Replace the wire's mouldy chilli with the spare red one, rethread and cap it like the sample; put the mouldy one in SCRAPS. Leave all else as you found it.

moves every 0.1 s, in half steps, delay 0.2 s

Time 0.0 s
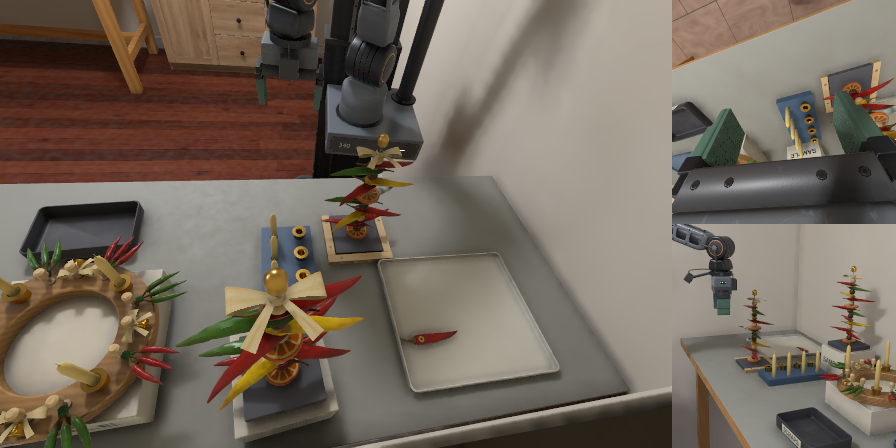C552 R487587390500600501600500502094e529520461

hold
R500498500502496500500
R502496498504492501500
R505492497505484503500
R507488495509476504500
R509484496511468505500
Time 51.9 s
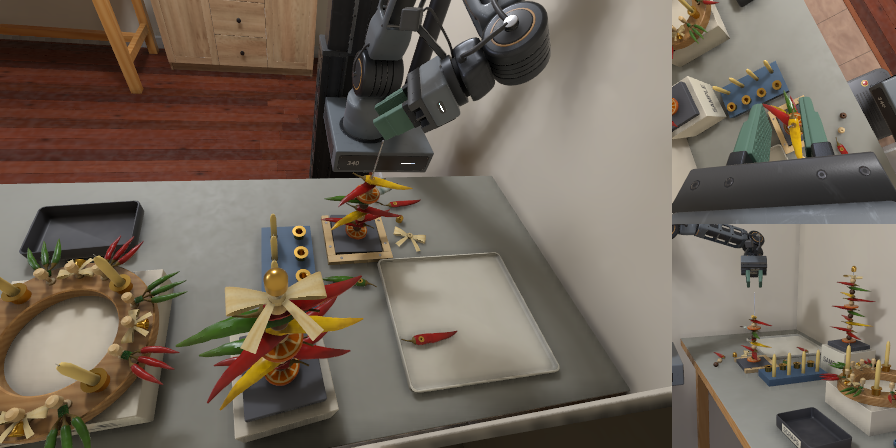C552 R525572356430570509514501599032e543522433

R500586498500502498500
R498600498
R498596498500502500500
R500572500
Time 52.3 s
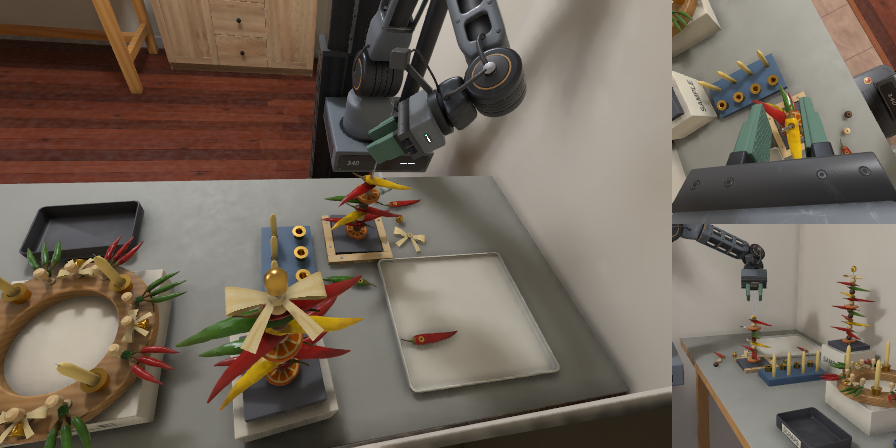C552 R525589356430571510515500599032e544523428

R502546500
R500522502
hold
hold
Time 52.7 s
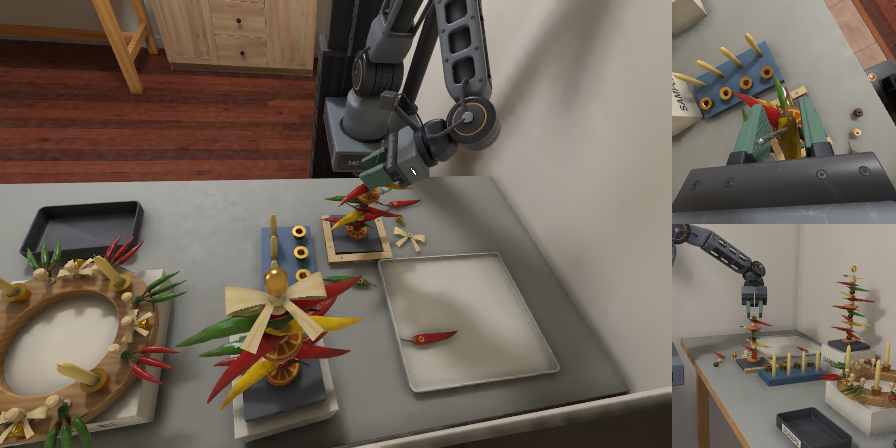C552 R525600356430571511515500599032e545525424

R500498500500500500483
hold
hold
hold
hold
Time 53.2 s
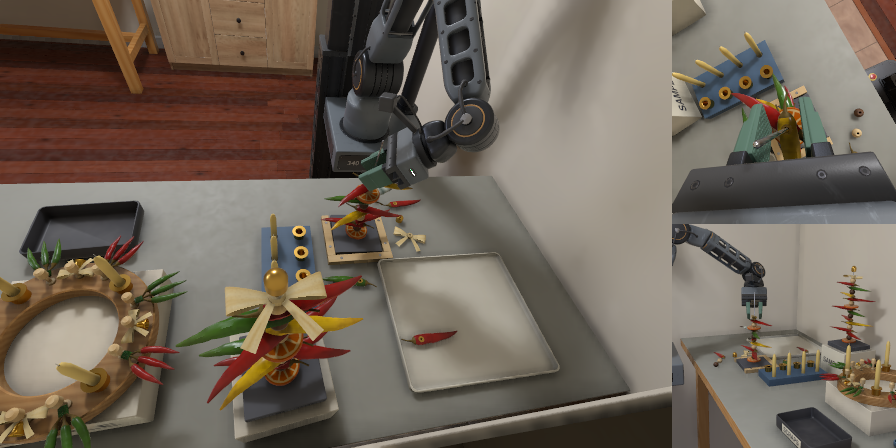C552 R525600356430571511515500599023e545525424

hold
hold
hold
R500484500
R500462500
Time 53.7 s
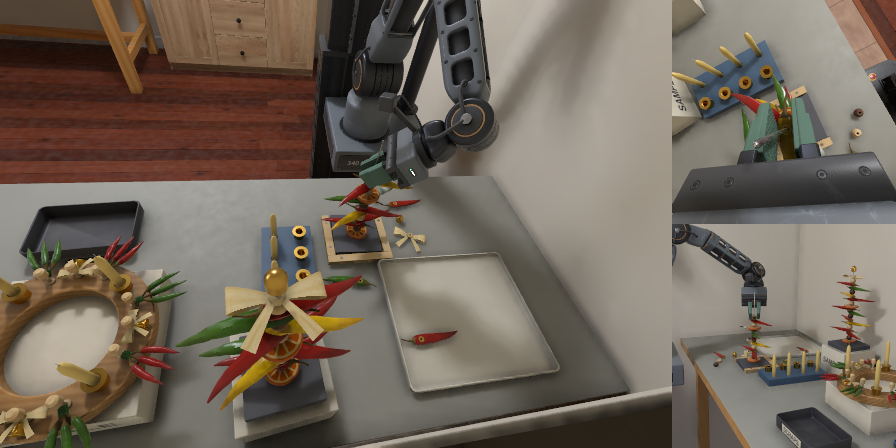C552 R525600356430571511515500599018e545525424

R500428500
R500404500
R500390500
R498390502
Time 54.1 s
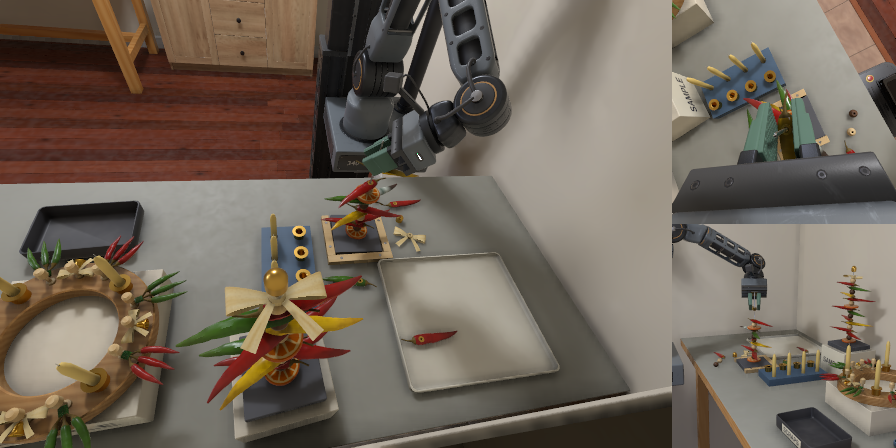C552 R525586356430571511515500599018e544523429

R489402512500494500500
R478426526502488500500
R462484543500484500500
R449542554500482502500
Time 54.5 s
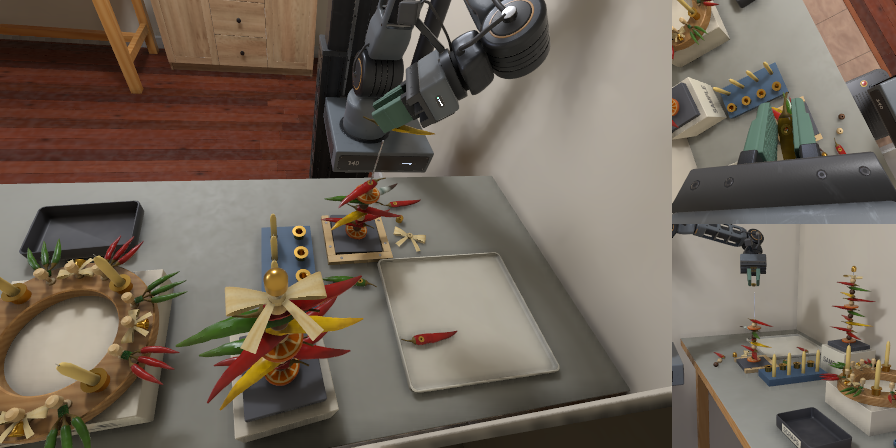C552 R523566359430571508511500599018e542521437

R449576556500484502500
R451586553500488500500
R455592545500488498500
R454594539500488500500
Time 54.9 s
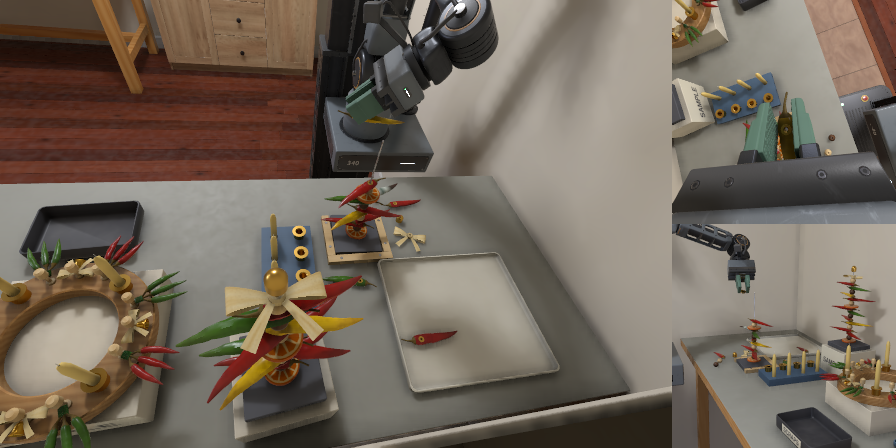C552 R512579370429570499500500600018e539519451

R454596531500488500500
R454600523500488500500
R454602512500486500500
R456602503500486500500
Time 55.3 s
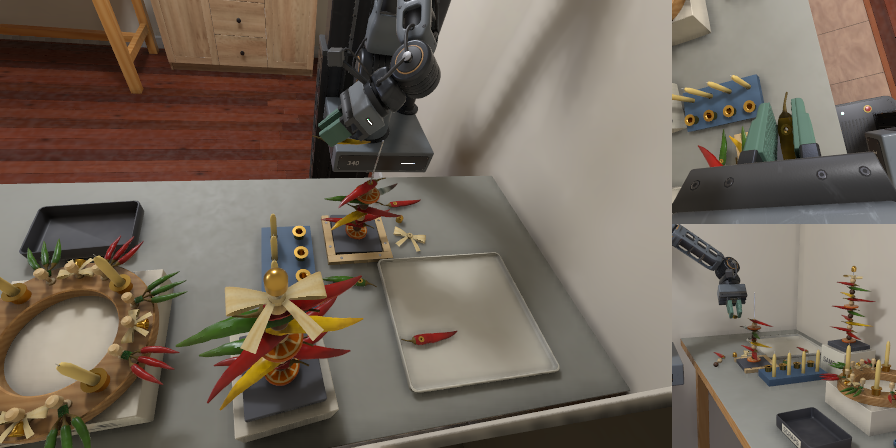C552 R502600377429571493491500600018e539519452

R456604494500488500500
R457604489500488500500
R460606485500488500500
R466606486500490500500
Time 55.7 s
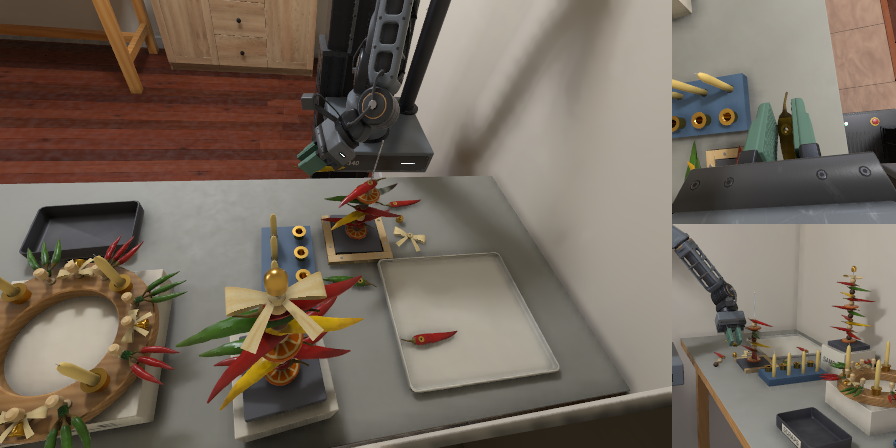C552 R493622377431571487481500598018e536521436

R475592490500492500500
R485574495498494502500
R495546497
R498524498500498500514
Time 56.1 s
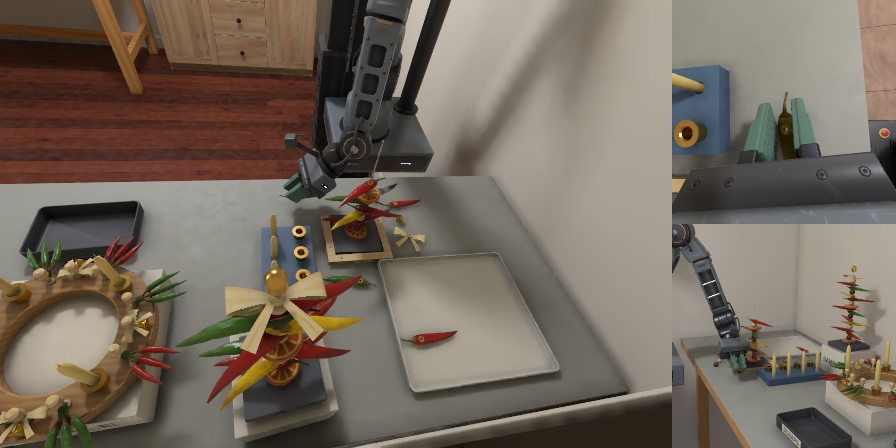C552 R487642375432571483475500597018e530529417

R500508498500500500500
hold
R498500498
hold
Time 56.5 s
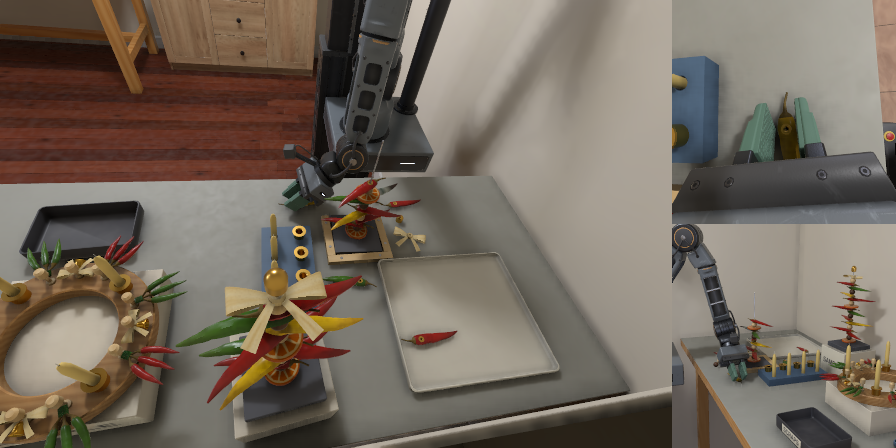C552 R487645375432571482475500597032e529531413

hold
hold
R500484500500498500500
R500464500500496500500
R502436500500494500500
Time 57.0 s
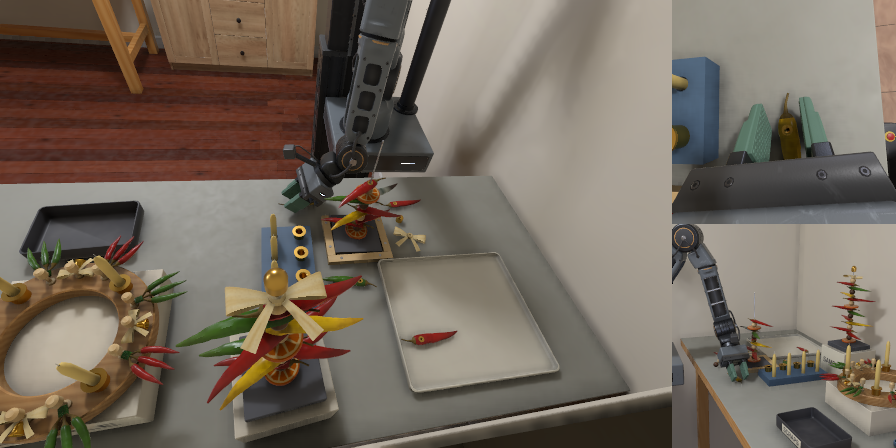C552 R487645375432571482475500597032e529530415

R502414498500492500500
R500400498500490500500
R500394498500490500500
R505394495500490500500
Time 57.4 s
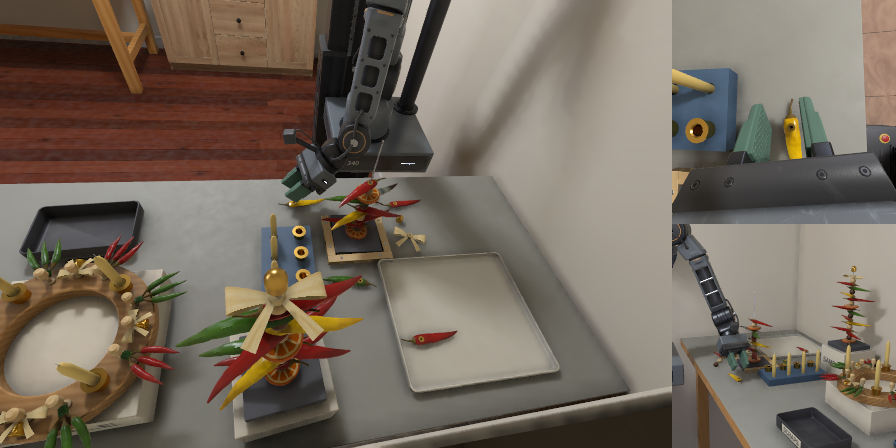C552 R488630375433571478470500595032e533522432

R511394494500488500500
R519396490502488500500
R526398485502488500500
R535402479502486500500
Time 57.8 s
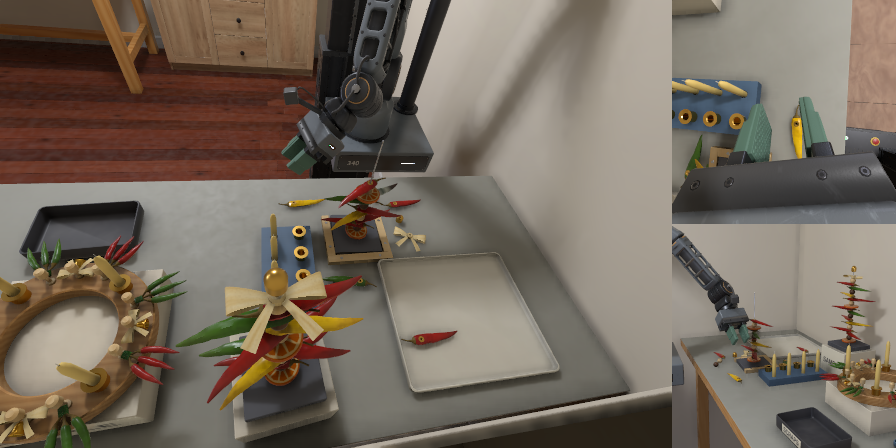C552 R489607374435571473462501593032e539519453

R542408475500486500500
R554416469500486500500
R565426463500488500500
R575438459500488500500
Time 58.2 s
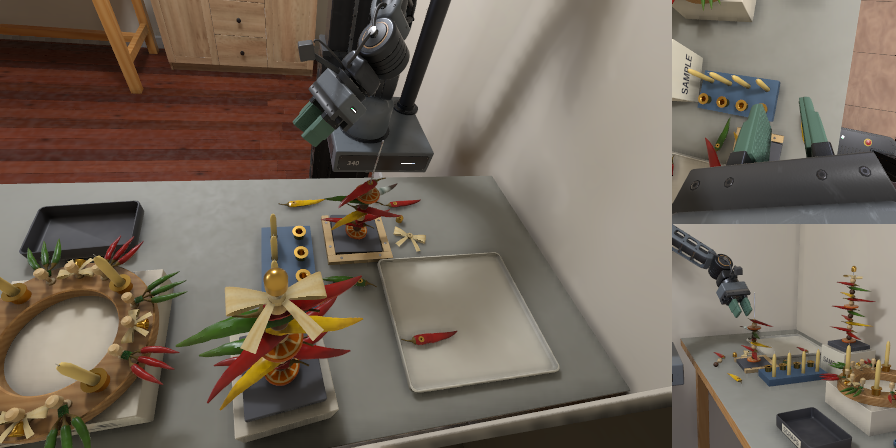C552 R497587369438571467453500589032e540520464

R579450456500488500500
R584464453500488500500
R582476455500490500500
R563486465500492500500
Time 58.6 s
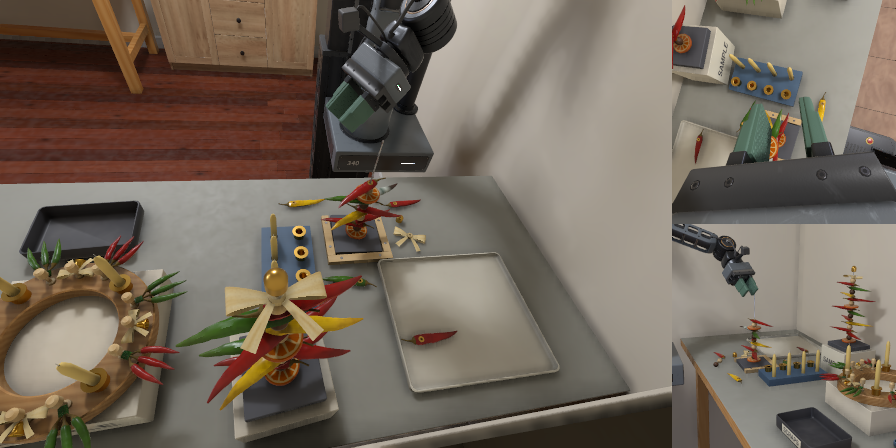C552 R514574360441571462446500584032e538520461

R540494476500494500500
R519500488
hold
hold
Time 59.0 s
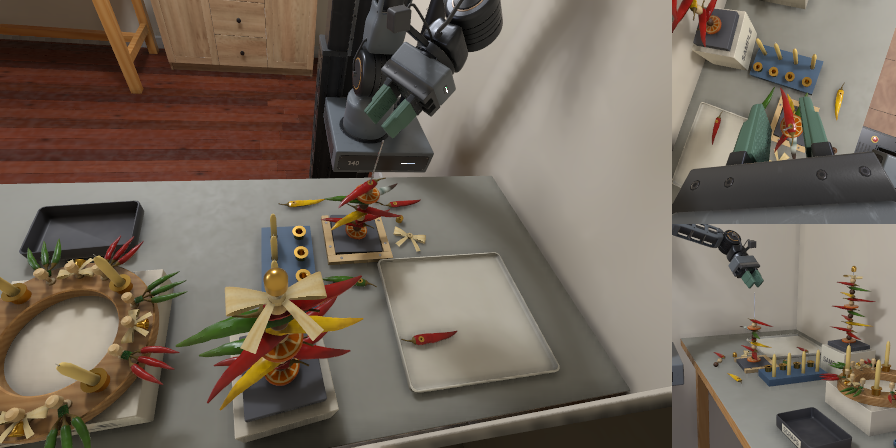C552 R526571354443571459441500581032e538519456

hold
hold
R500516500
R500538500
R498570500
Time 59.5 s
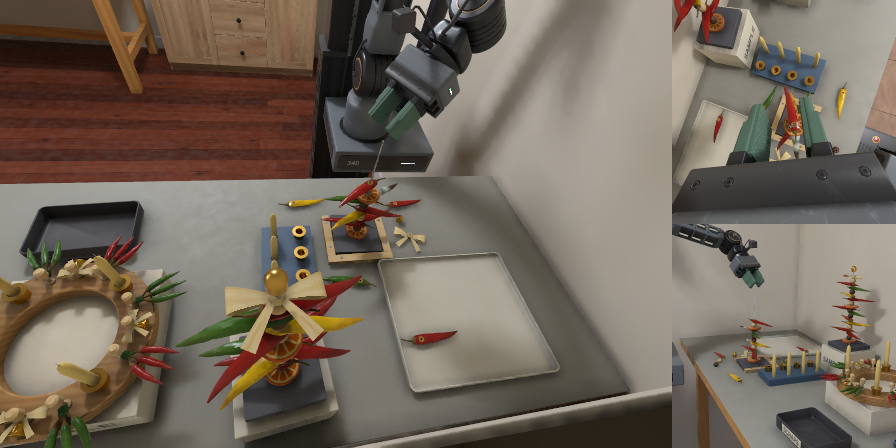C552 R526572353443571459441500581032e539519455

R498594500
R500606500
R500604500
R500580500
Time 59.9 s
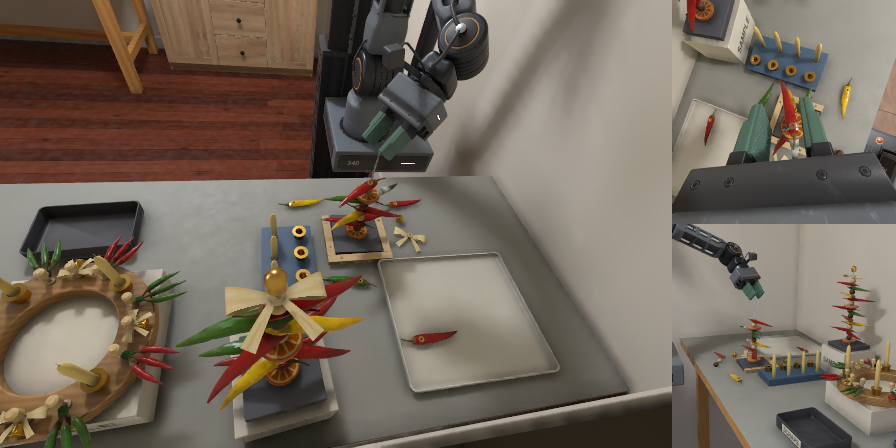C552 R526588353443571459441500581032e540519449

R500552500
R502524502
R500508500
R500500500
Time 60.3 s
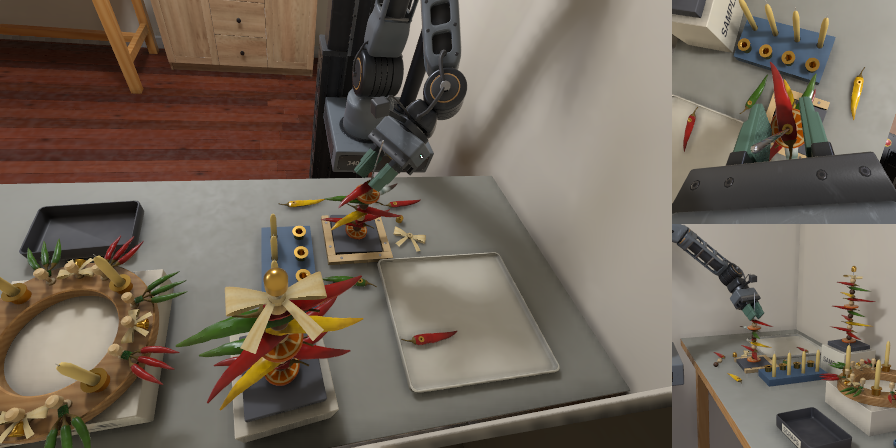C552 R526603353443571459441500581032e541520443

R500500500500500500483
hold
hold
hold
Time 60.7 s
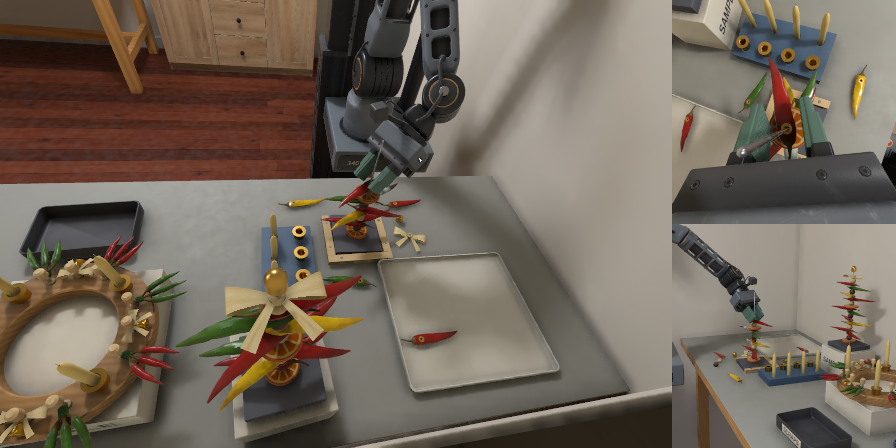C552 R526603354443571458441500581032e541520443

hold
hold
hold
hold
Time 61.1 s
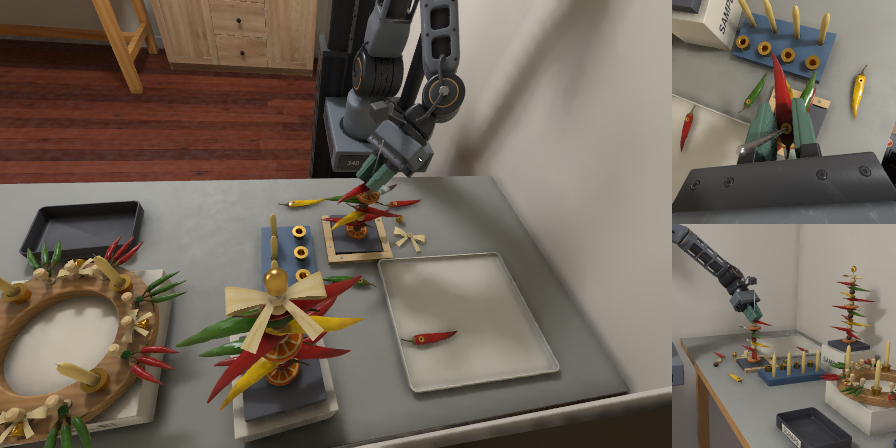C552 R526603354443571459441500581018e541520443

R498482500
R498460500
R500430500
R500406500
R500390500
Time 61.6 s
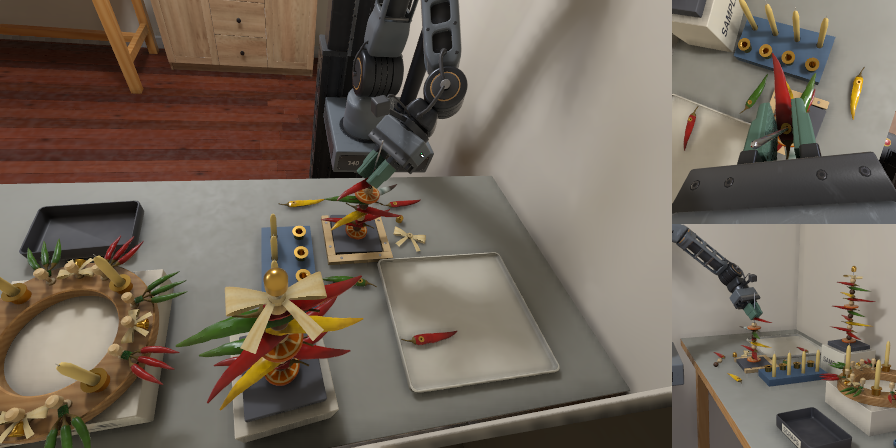C552 R526598354443571459441500581018e540519447

R498390498
R500416484500502500500
R500448463
R501492431500504500500
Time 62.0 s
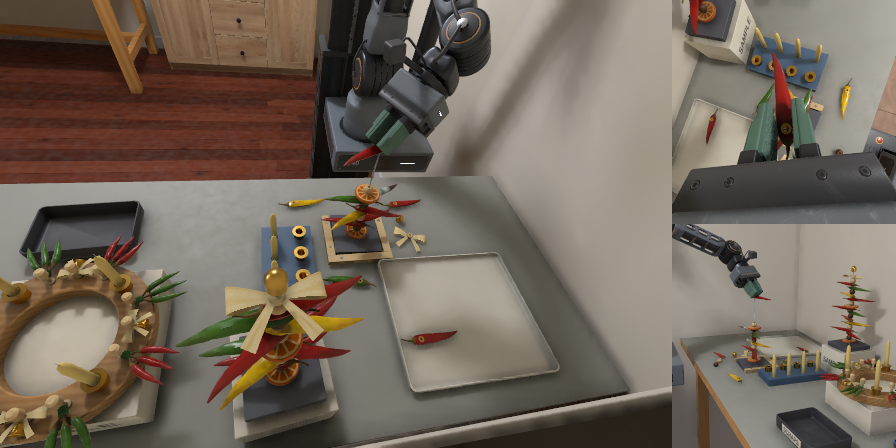C552 R526575353443571459441500581018e539519454

R500528408500506500500
R500550398500506502500
R501558402498504502500
R501568410498504500500
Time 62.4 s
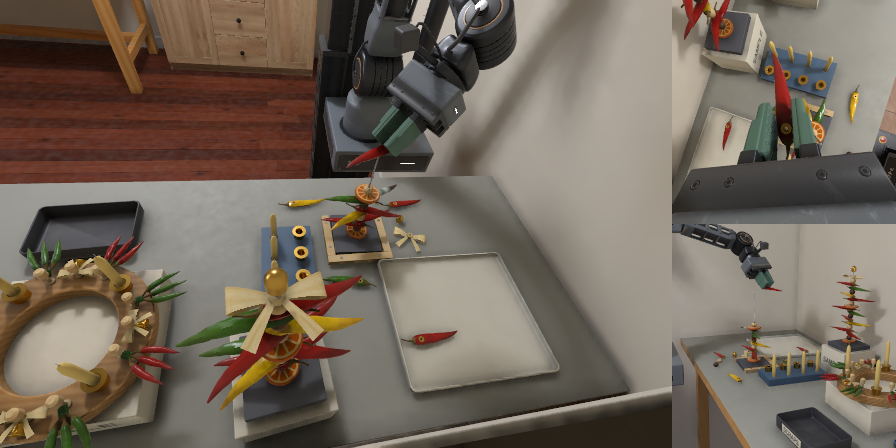C552 R526575338441571461444499583018e542521436

R502580418498506500500
R501590429498506500500
R501598441498504500500
R500604453500504500500
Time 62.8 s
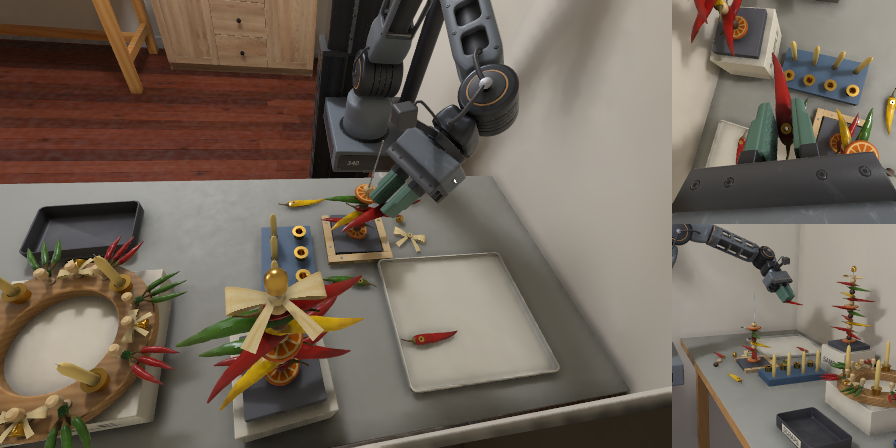C552 R526590319440571463448500585018e545529415

R500610463500504500500
R500612473500506500500
R500614482498506500500
R501614486498504500500
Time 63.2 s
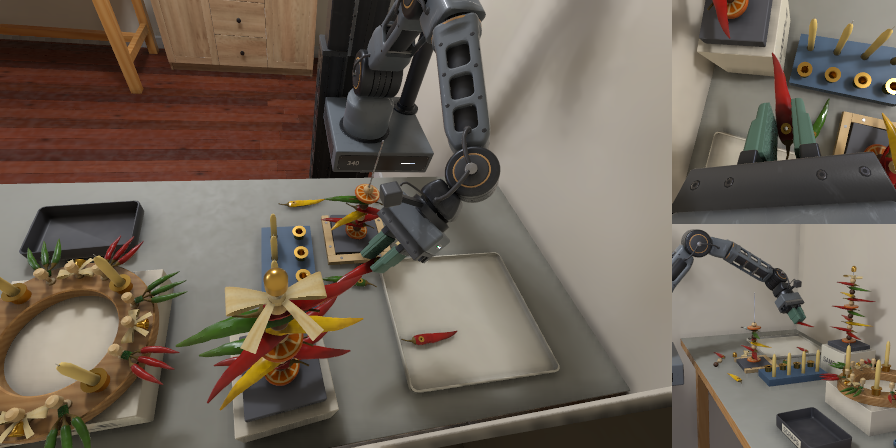C552 R526612310438571466451500587018e546540400

R502612492500504500500
R501594496
R500574498500502500500
R500546500
